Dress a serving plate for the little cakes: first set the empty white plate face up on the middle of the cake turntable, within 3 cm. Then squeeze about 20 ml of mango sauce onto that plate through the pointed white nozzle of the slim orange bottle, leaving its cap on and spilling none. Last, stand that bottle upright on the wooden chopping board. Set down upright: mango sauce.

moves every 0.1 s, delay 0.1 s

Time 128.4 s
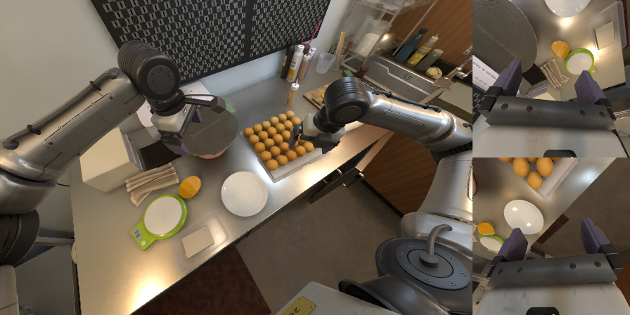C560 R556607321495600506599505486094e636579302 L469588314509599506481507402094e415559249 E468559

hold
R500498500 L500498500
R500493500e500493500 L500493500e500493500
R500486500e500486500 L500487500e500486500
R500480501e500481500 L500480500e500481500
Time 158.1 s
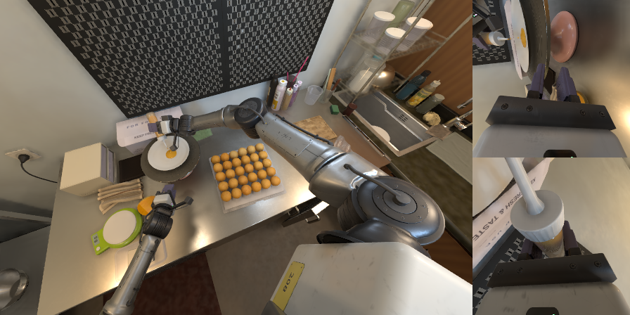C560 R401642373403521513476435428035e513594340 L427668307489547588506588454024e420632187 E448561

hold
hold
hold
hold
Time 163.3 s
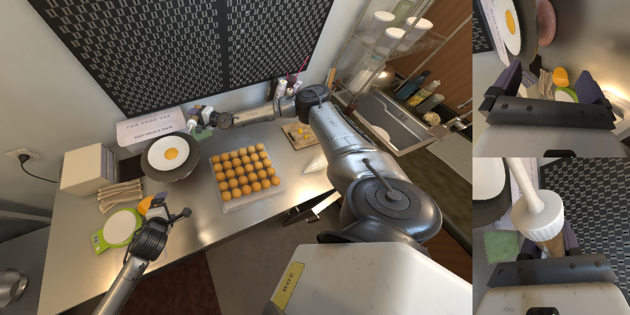C560 R450634383409517538490402519036e565592352 L431657286485567573514574435094e410623176 E448561

R555505513490511509500
R555505513490511509500
R555505513490511509500
R556506513490511509500
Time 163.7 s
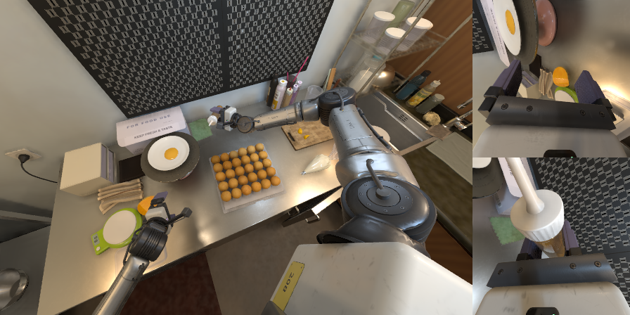C560 R474637388414511550507406534036e583592349 L431657286485567573514574435094e410623176 E448561

R556506513490511509500
R556506512490510509500
R556506512490511509500
R556506512490511509500
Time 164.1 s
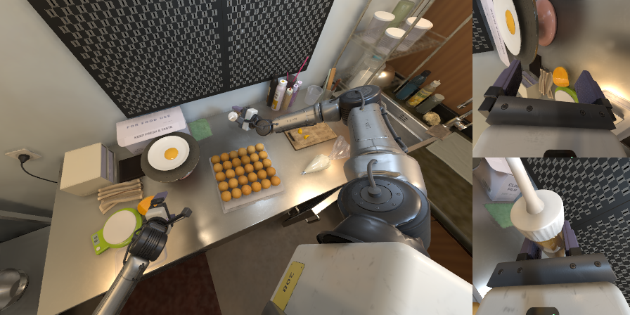C560 R498639394422509562526414545036e597587345 L431657286485567573514574435094e410623176 E448561

R556506513490511509500
R557506513490511509500
R556507513490511509500
R556507512490511509500
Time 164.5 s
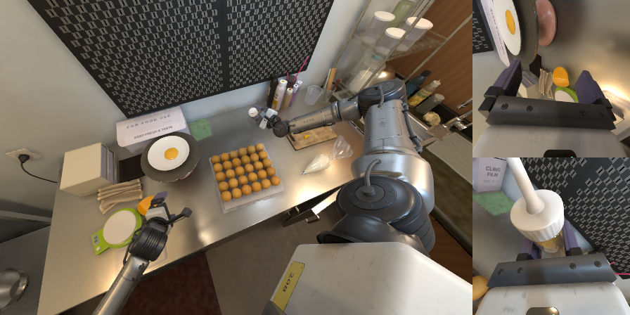C560 R523642399432509572545427551036e607580341 L431657286485567573514574435094e410623176 E448561

R556506512490511508500
R557506512490511508500
R557507512490511509500
R557507512490511509500
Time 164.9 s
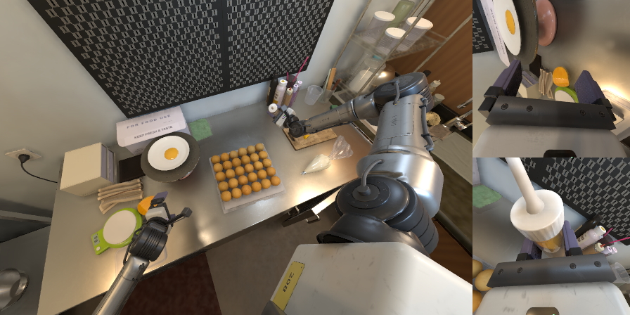C560 R547644404443512581562441553036e613573338 L431657286485567573514574435094e410623176 E448561

R556507512490511509500
R557507512490512509500
R557507511490511509500
R557507511490511508500
